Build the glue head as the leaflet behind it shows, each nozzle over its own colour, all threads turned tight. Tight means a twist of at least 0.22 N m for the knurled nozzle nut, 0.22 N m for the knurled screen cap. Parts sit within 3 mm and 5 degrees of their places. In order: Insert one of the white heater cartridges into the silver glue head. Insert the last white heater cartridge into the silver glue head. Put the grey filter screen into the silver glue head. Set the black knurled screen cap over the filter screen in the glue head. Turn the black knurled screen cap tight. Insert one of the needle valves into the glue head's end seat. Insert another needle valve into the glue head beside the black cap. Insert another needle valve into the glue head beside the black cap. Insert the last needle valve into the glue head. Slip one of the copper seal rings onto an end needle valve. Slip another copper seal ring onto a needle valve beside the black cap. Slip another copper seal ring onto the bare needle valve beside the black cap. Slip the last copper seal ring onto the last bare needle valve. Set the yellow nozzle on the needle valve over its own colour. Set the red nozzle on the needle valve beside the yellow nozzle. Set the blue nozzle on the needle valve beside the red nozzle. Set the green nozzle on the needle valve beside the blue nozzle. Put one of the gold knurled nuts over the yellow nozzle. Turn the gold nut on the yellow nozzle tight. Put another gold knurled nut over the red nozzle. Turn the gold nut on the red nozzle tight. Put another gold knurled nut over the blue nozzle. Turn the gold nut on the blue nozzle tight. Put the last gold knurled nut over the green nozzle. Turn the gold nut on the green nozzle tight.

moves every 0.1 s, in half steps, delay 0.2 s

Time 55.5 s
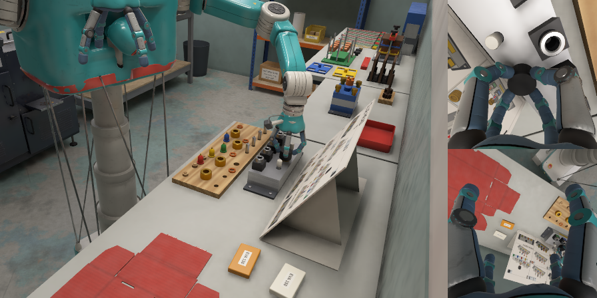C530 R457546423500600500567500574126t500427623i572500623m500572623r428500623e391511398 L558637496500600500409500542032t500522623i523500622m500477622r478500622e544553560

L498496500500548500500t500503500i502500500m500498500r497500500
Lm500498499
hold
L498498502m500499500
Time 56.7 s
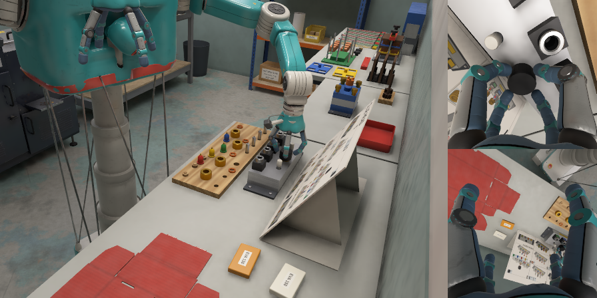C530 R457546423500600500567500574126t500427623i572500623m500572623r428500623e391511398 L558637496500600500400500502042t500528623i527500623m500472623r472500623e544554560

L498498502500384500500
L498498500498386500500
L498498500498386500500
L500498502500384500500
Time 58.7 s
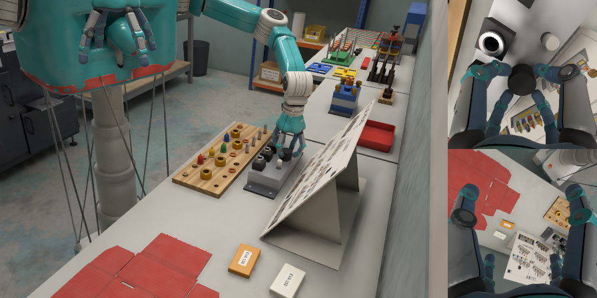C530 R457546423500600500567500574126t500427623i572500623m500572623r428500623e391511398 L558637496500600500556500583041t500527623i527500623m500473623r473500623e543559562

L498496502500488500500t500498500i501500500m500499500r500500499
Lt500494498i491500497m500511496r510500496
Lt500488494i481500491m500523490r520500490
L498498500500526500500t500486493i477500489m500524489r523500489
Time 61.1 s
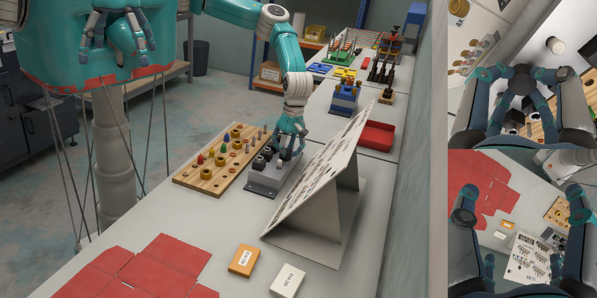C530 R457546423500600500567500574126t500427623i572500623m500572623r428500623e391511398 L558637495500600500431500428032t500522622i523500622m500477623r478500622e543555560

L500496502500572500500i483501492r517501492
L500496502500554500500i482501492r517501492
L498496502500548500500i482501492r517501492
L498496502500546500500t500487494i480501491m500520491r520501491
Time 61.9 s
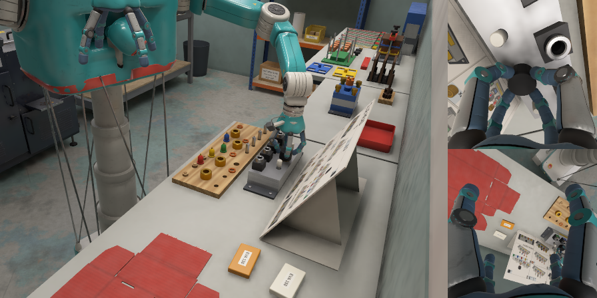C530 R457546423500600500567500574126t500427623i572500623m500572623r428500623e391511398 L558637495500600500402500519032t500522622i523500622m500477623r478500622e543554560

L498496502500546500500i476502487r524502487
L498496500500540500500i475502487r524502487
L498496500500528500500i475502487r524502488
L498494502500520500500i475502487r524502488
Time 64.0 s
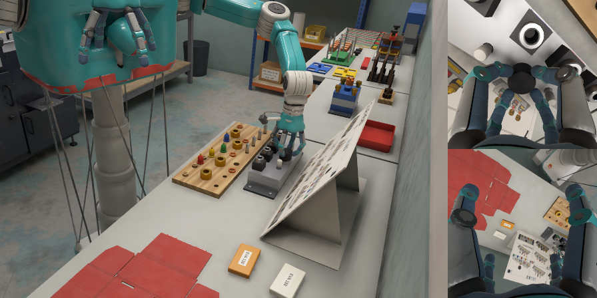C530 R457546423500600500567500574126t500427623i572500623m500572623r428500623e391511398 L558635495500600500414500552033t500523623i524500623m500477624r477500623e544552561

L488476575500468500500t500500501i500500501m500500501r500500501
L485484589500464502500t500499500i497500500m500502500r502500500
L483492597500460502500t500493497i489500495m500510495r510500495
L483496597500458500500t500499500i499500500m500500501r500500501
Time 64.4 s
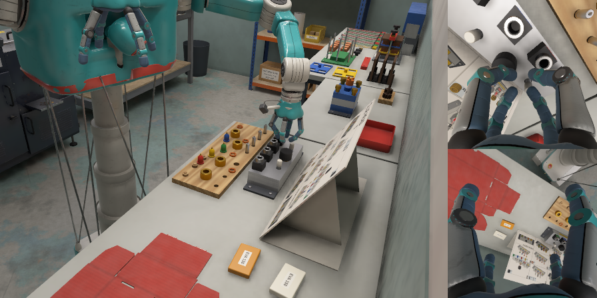C530 R457546423500600500567500574126t500427623i572500623m500572623r428500623e391511398 L556629505500600500407501536023t500519622i518500621m500483621r483500621e546548571

L483502597500456500500t500495498i493500497m500507497r507500497
L483506597500456500500t500504502i506500503m500494503r494500503
L483508597500458500500t500503502r495500502
L483512595500462502500t500503502i506500503
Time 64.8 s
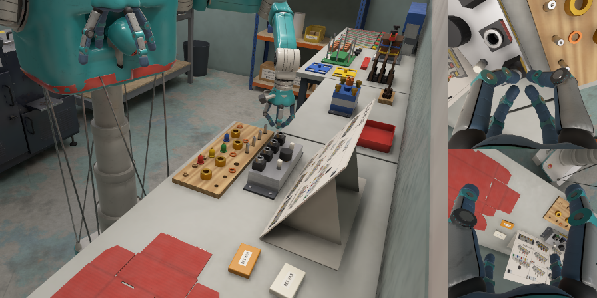C530 R457546423500600500567500574126t500427623i572500623m500572623r428500623e391511398 L553629526500600500400500506018t500517621i514500621m500485621r486500621e544543590

L485518591500468502500
L488524579500474500500
L491526555500482500500
L494524530500488500500
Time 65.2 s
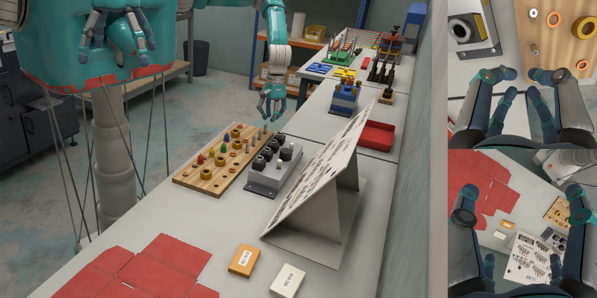C530 R457546423500600500567500574126t500427623i572500623m500572623r428500623e391511398 L549632548500600500403500475025t500519623i519500623m500481623r481500623e538538609

L497512514
L498502504
hold
hold
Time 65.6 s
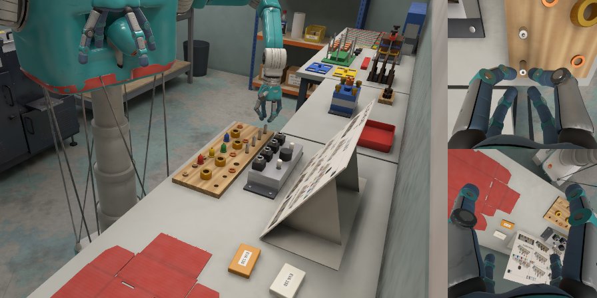C530 R457546423500600500567500574126t500427623i572500623m500572623r428500623e391511398 L548637554500600500405500468025t500519623i519500623m500481623r481500623e537539611

L500514500
L500530500t500496500i496500500m500503500r504500500
L498536500t500495500i495500500m500504500
L498530500t500495500i495500500r505500500
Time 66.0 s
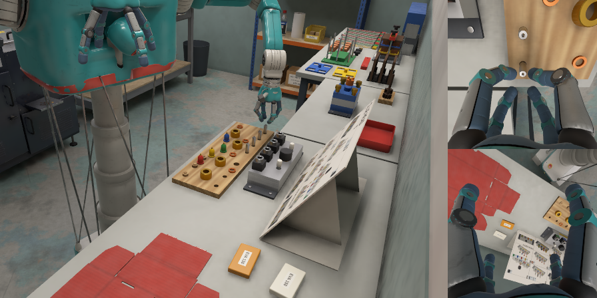C530 R457546423500600500567500574126t500427623i572500623m500572623r428500623e391511398 L548639554500600500405500468025t500519623i519500623m500481623r481500623e537540610

L498518502t500495500i494500500m500504500r505500500
Lt500495500i494500500m500504500r505500500
Lt500495500i494500500m500504500r505500500
Lt500495500i494500499m500504500r505500500
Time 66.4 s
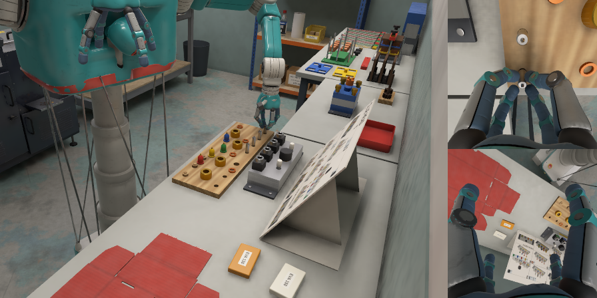C530 R457546423500600500567500574126t500427623i572500623m500572623r428500623e391511398 L548645554500600500405500468013t500512623i512500624m500486623r487500623e538544609

Lt500500499i499500499r501500500
Lt500497497i493500496m500505497r506500496
L500494500t500493495i488500493m500510494r511500493
L500480500t500490495i485500492m500513493r514500492
L500464496t500491496
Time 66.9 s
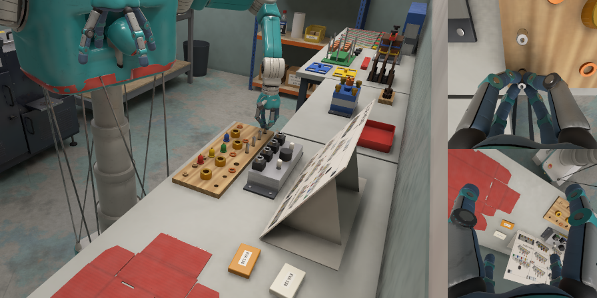C530 R457546423500600500567500574126t500427623i572500623m500572623r428500623e391511398 L548645554500600500405500468009t500510623i511500624m500488623r489500623e538544609

L503448482t500492496e504470496
L508438462
L513436443502500502500
L516438429
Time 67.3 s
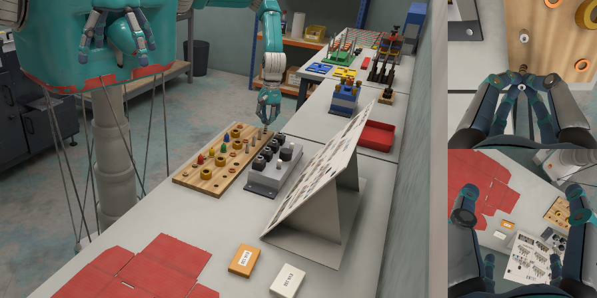C530 R457546423500600500567500574126t500427623i572500623m500572623r428500623e391511398 L549636551500600500405500468008t500509622i510500623m500488623r489500623e539539608

L518444423500500500500
L518452421
L518462423
L516474429
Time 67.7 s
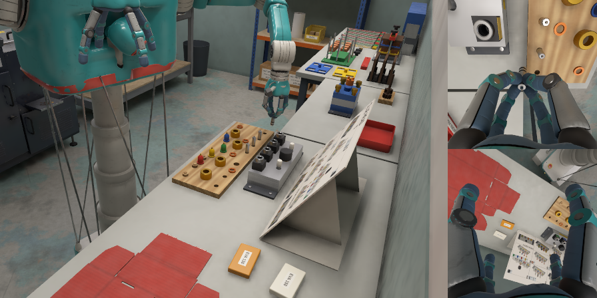C530 R457546423500600500567500574126t500427623i572500623m500572623r428500623e391511398 L553625536500600500405500468008t500509622i510500623m500488623r489500623e543538598

L511494447
L506508468
L503510488
Li488500493m500514492
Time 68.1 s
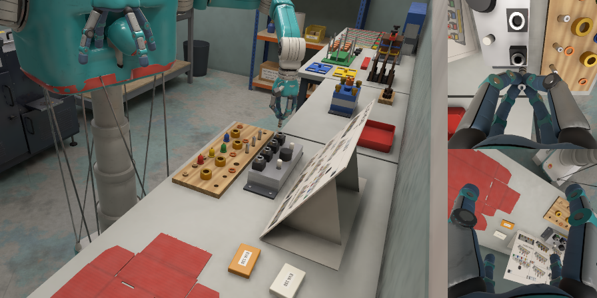C530 R457546423500600500567500574126t500427623i572500623m500572623r428500623e391511398 L556621522499600500405500468008t500508622i509500623m500488623r489500623e545541588

hold
hold
L498502500
L498510498
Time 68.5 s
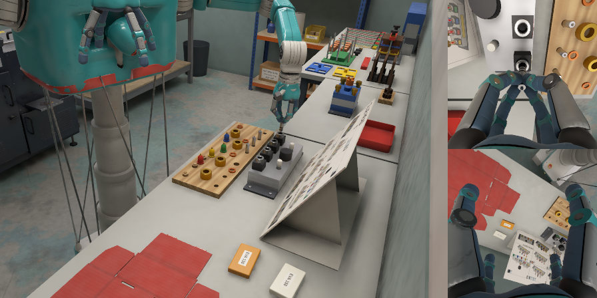C530 R457546423500600500567500574126t500427623i572500623m500572623r428500623e391511398 L556622521500600500405500468007t500508622i509500623m500488623r489500623e545542587

L498518498
L498522500
L498526502
L498528502
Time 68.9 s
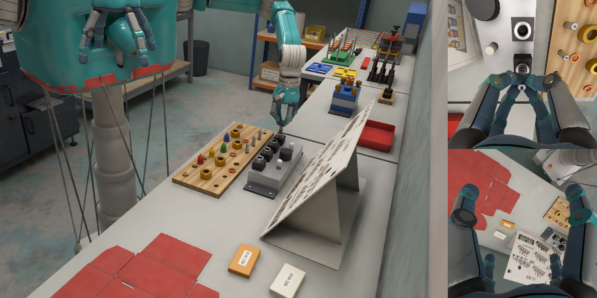C530 R457546423500600500567500574126t500427623i572500623m500572623r428500623e391511398 L556626521500600500405500468007t500508622i509500623m500488623r489500623e545544586

L496524500t500494497i488499493m499513492r514499492
L498516500i488499493m499513492r514499492
L498508500i488499493m499513492r514499492
Li488499493m499514492r514499492
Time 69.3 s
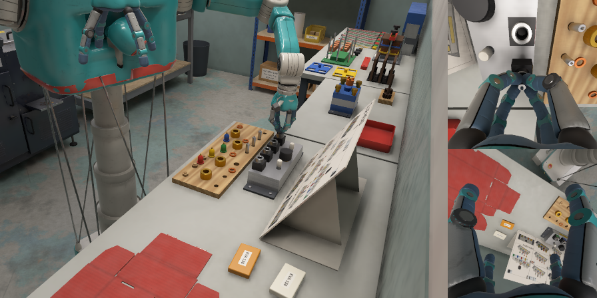C530 R457546423500600500567500574126t500427623i572500623m500572623r428500623e391511398 L556632521500600500405500468008t500509622i509500623m500488622r489500623e545547585

Li488499494m498514493r514499493
Li488499494m498513493r514499492
Lt500495498i491499496m499510495r511499495
Lt500498499i497500498m500504498r504500498
Lt500501500i501500500m500499500r499500500
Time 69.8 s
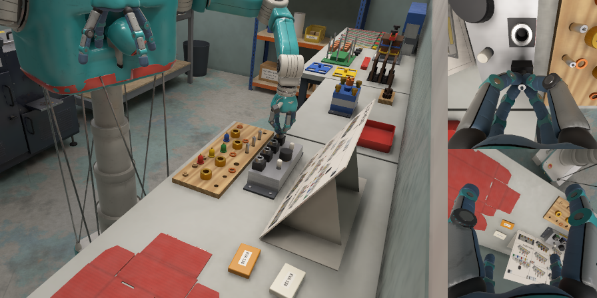C530 R457546423500600500567500574126t500427623i572500623m500572623r428500623e391511398 L556632521500600500405500468008t500509623i509500623m500487623r488500623e545547585

L500498502t500502500i502500500m500498500r498500500
L500494502t500504500i503500500m500497500r497500500
L500476502t500505500i504500500m500496500r496500500
L498458502t500507500i508500500m500493500r494500500
L491452513t500506500m500496500
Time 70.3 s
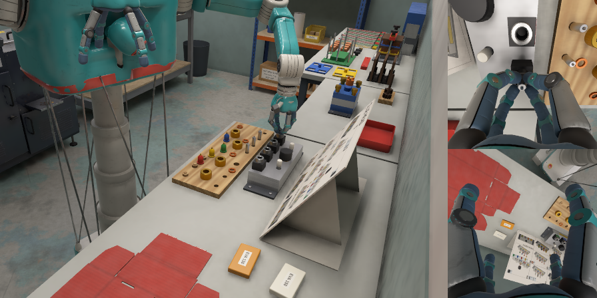C530 R457546423500600500567500574126t500427623i572500623m500572623r428500623e391511398 L556631521500600500405500468015t500513623i512500623m500484623r485500623e545546586

L480458529m500499500r497500500
L467484550500498500500
L456514569
L450540573
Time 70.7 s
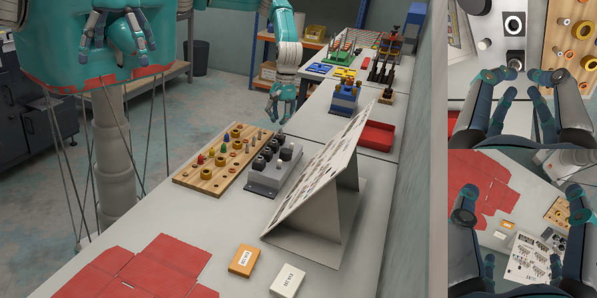C530 R457546423500600500567500574126t500427623i572500623m500572623r428500623e391511398 L552623527500600500405500467024t500518623i519500623m500481623r481500623e544541593

L454552567e486504541
L467552548m500499501
L482542529
L491522511
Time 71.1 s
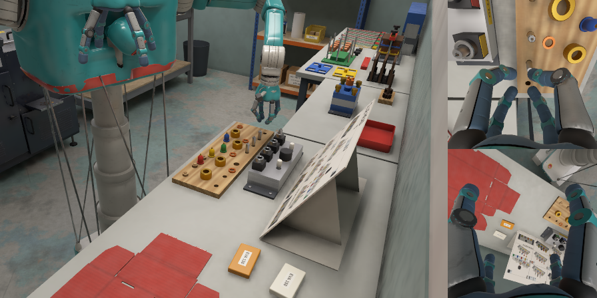C530 R457546423500600500567500574126t500427623i572500623m500572623r428500623e391511398 L543634540500600500406500467024t500518623i519500623m500481623r481500623e541542602

hold
hold
hold
L500514502
L500532502t500497501i495500500m500505500r505500500
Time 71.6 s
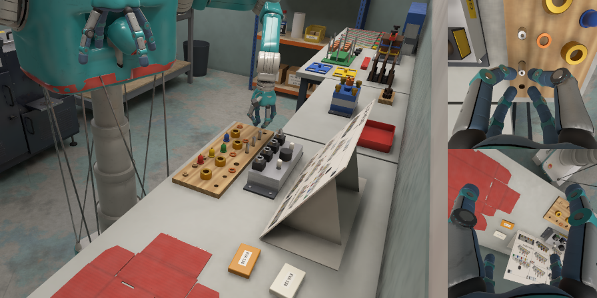C530 R457546423500600500567500574126t500427623i572500623m500572623r428500623e391511398 L542637541500600500406500467025t500518623i519500623m500480624r481500623e541543602

L500536502t500496501m500506500
L500530500t500496501i494500500m500506500r506500500
L500518500t500494500i494500500m500507500r506500500
Lt500494499i494500499m500507499r506500499
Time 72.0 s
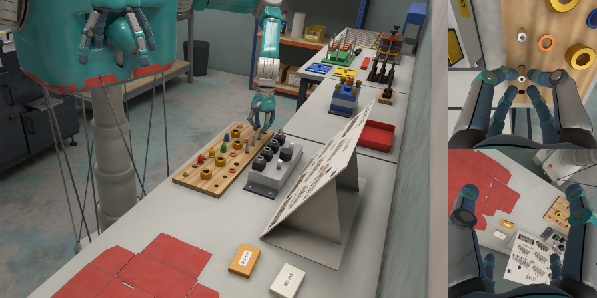C530 R457546423500600500567500574126t500427623i572500623m500572623r428500623e391511398 L542643542500600500406500467018t500516624i516500624m500484624r484500624e541548600

Lt500494499i494500499m500507499r506500499
Lt500498499i498500499m500503499r502500499
Lt500495497i493500496m500508495r507500496
Lt500492495i488500493m500513492r512500493
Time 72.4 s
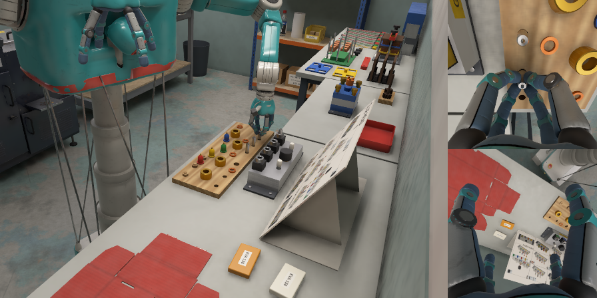C530 R457546423500600500567500574126t500427623i572500623m500572623r428500623e391511398 L542645542500600500406500467009t500511624i511500624m500489624r488500624e541548600

L498494502t500490494i486500492m500515491r514500492
L498480500m500514492
L500462496t500491495
L503446480
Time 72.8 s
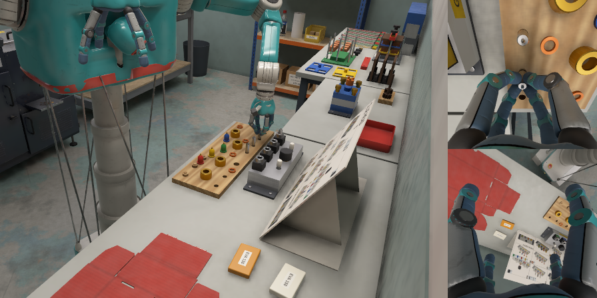C530 R457546423500600500567500574126t500427623i572500623m500572623r428500623e391511398 L542644542500600500406500467008t500510623i510500623m500490623r489500623e541548600

L508438462
L513436441
L514438429
L516444421
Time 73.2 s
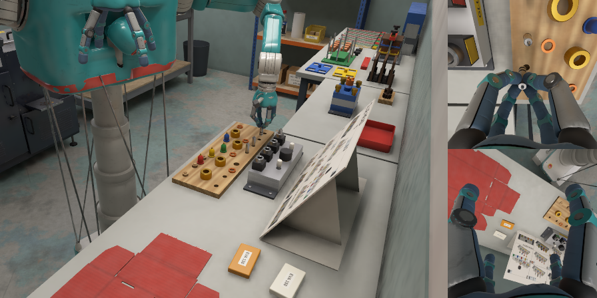C530 R457546423500600500567500574126t500427623i572500623m500572623r428500623e391511398 L543635537500600500406500467008t500510623i510500623m500490623r489500623e542544599

L518452419
L516462419
L514474425e509502435
L511494447e505504446
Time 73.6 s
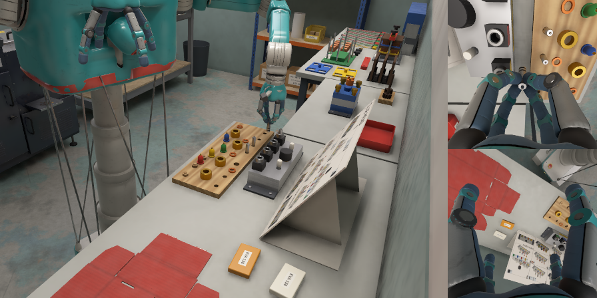C530 R457546423500600500567500574126t500427623i572500623m500572623r428500623e391511398 L547622518500600500406500467008t500510623i510500623m500490623r489500623e546543584

L506508470500500498500
L503510486
L500502496
hold
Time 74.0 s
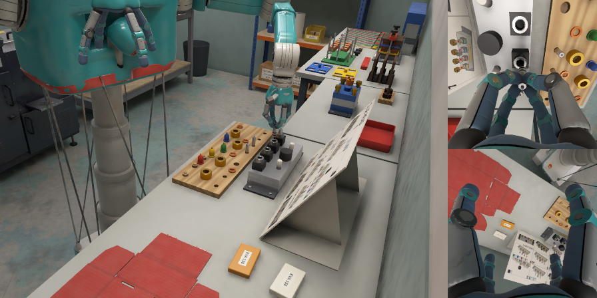C530 R457546423500600500567500574126t500427623i572500623m500572623r428500623e391511398 L549622508500600500406500467008t500510623i510500623m500490623r489500623e546544577

hold
L500504502
L500512502498502500500
L498518502
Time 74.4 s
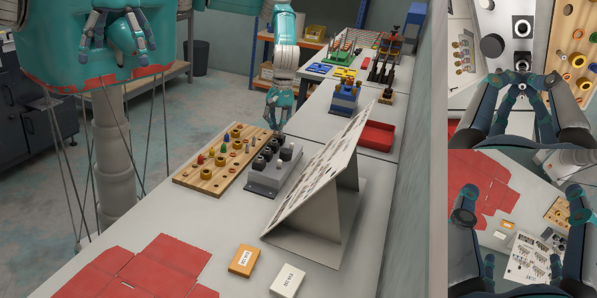C530 R457546423500600500567500574126t500427623i572500623m500572623r428500623e391511398 L550622508500600500406500467008t500510623i510500623m500490623r489500623e546544576

L498522502500500500500
L498526500
L498528500
L500524500
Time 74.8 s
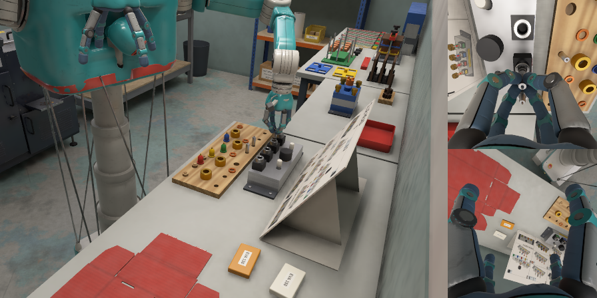C530 R457546423500600500567500574126t500427623i572500623m500572623r428500623e391511398 L550627508500600500405500468008t500510623i510500623m500490623r489500623e546547575

L500516500
L498508500
hold
hold
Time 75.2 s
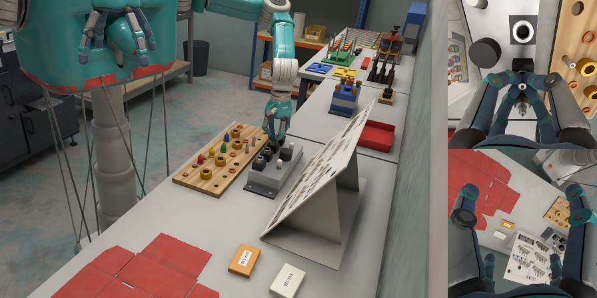C530 R457546423500600500567500574126t500427623i572500623m500572623r428500623e391511398 L550632508500600500405500468008t500510623i510500623m500490623r489500623e545550574

Lt500493497i490500495m500511495r510500495
Lt500498499i497500498m500504498r504500498
Lt500501500i501500500m500499500r499500500
L500494502t500502500i502500500m500498500r498500500
L500476502t500503500i503500500m500497500r497500500
L498458504t500504500i504500500m500496500r496500500
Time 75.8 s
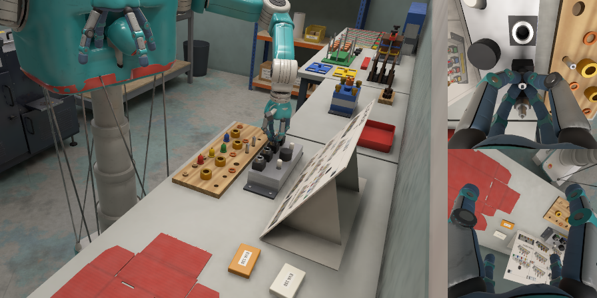C530 R457546423500600500567500574126t500427623i572500623m500572623r428500623e391511398 L550632508500600500405500468011t500512623i512500623m500488624r488500623e545550574

L489450515t500506500i506500500m500493500r494500500
L480458529
L467484552i504500500
L456514569r498500500
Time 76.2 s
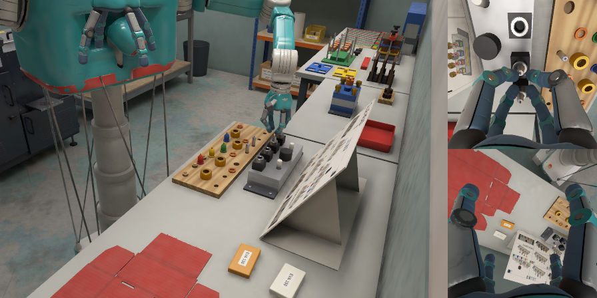C530 R457546423500600500567500574126t500427623i572500623m500572623r428500623e391511398 L548624511500600500405500468022t500518623i517500623m500483623r483500623e546545579

L452540575
L456552569
L469550550
L480542531
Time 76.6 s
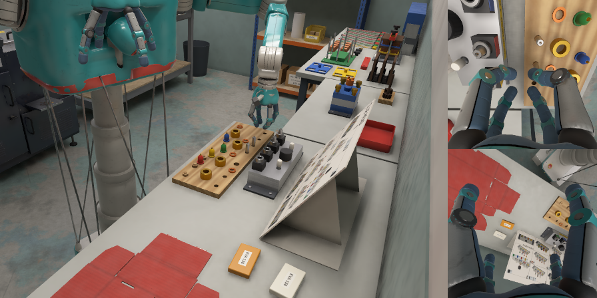C530 R457546423500600500567500574126t500427623i572500623m500572623r428500623e391511398 L540629524500600500405500468025t500519623i519500623m500481624r481500623e545545588

L491524515
hold
hold
hold
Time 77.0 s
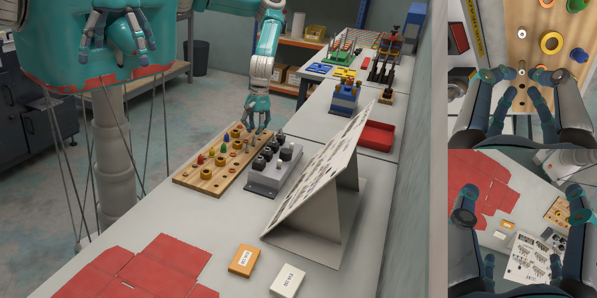C530 R457546423500600500567500574126t500427623i572500623m500572623r428500623e391511398 L536637529500600500405500468025t500519623i519500623m500481624r481500623e543548593

hold
L500514500
L498530500500500502500t500495500i496500500m500505500r504500500
L498534500i495500500m500506500r505500500
L498530500t500495500i495500500m500506500r505500500
L500518502t500495500i495500500m500506500r505500500
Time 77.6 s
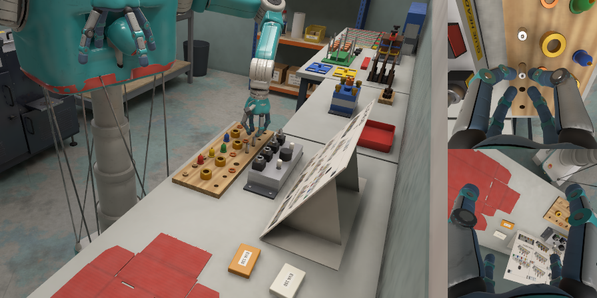C530 R457546423500600500567500574126t500427623i572500623m500572623r428500623e391511398 L536641529499600500405499468021t500517623i518500623m500482624r482500623e543552591

L498504502t500495500i495500500m500506500r505500500
Lt500495500i495500500m500506499r505500500
Lt500499500i495500500m500502499r506500500
Lt500497499i497500499m500505498r503500499
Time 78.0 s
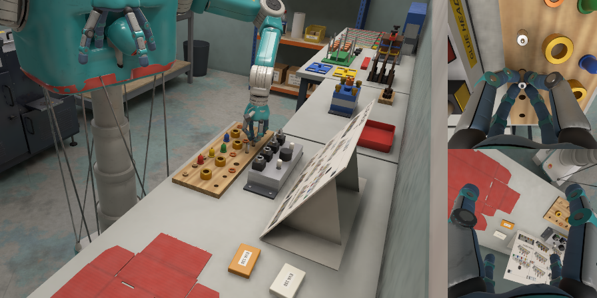C530 R457546423500600500567500574126t500427623i572500623m500572623r428500623e391511398 L536645529499600500405499468010t500511624i512500623m500488624r488500624e543553591

Lt500494497i492500496m500510495r508500496
L500496500t500490494i488500492m500515492r512500492
L500480500t500489494i486500492m500516491r514500492
L500462496t500490494i487500492r513500492
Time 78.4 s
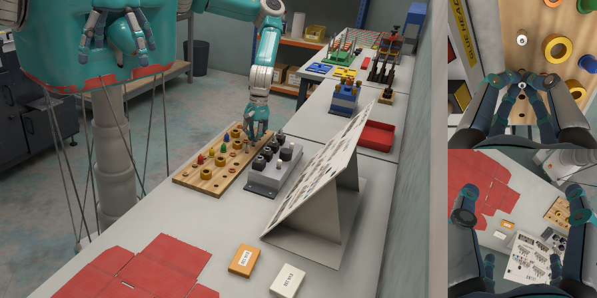C530 R457546423500600500567500574126t500427623i572500623m500572623r428500623e391511398 L536645529499600500405499468008t500510624i511500623m500489624r489500624e543553591

L503446478
L508436458e510470471
L511436439t500491495
L514440427
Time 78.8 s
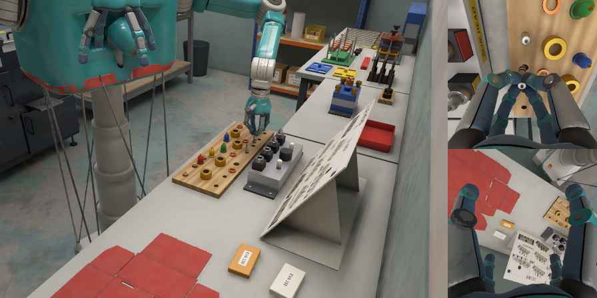C530 R457546423500600500567500574126t500427623i572500623m500572623r428500623e391511398 L537636526499600500405499468007t500510623i510500623m500489624r490500623e544550591

L516444417
L516452417
L514462417
L514476425
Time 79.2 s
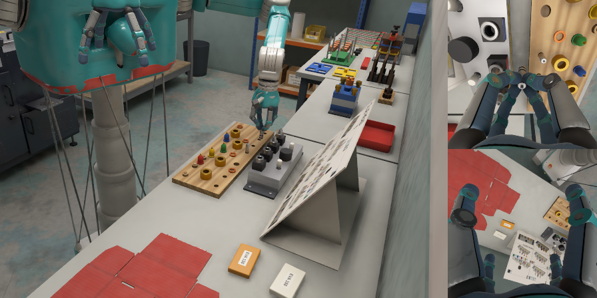C530 R457546423500600500567500574126t500427623i572500623m500572623r428500623e391511398 L540623507499600500405499468007t500510623i510500623m500489624r490500623e546545576

L511494443
L506508468500500498500
L501508486
hold
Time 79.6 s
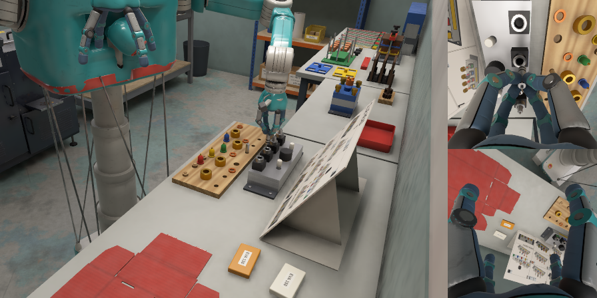C530 R457546423500600500567500574126t500427623i572500623m500572623r428500623e391511398 L543621495499600500405499468007t500510623i510500623m500489624r490500623e546546566

hold
hold
L500504502
L498510504
L498516504
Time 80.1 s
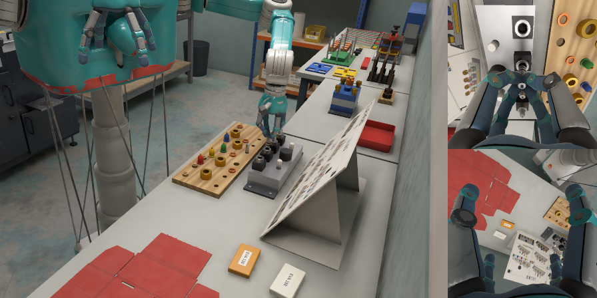C530 R457546423500600500567500574126t500427623i572500623m500572623r428500623e391511398 L543622494500600500405500468007t500510623i510500623m500489624r490500623e545548563

L498520502
L498526500
L498530500
L498526500
